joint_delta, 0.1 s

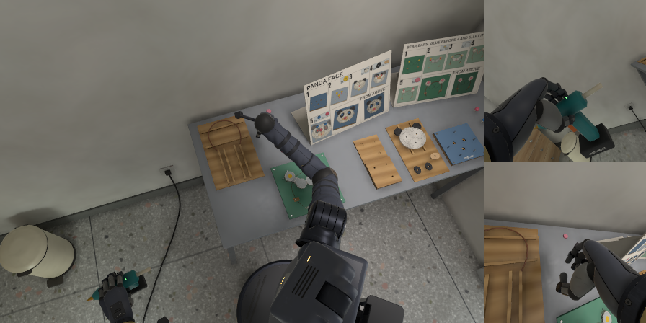R joints -1 42 28 103 15 -104 67, 391 -604 127, 8 15 -99, 4 -99 -15, 12, tips 17 28 106, 17 66 108, 6 43 74, -10 40 67, -22 39 60. L joints 50 55 -45 115 64 -37 11, 578 134 312, 42 -38 -83, -62 55 -56, 35, tips 16 -24 124, 21 -74 126, 4 -75 125, -12 -75 122, -26 -70 109. Torso joints 742. Base. Camera 197 81 1440, 15 -37 -92, -94 -35 -1

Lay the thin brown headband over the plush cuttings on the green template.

R649503376352414497594500t500500500i500500500m500500500r500500499l500501499 L500501501502501500500485t502460482i499525493m500511497r500506499l500501500 B500500500
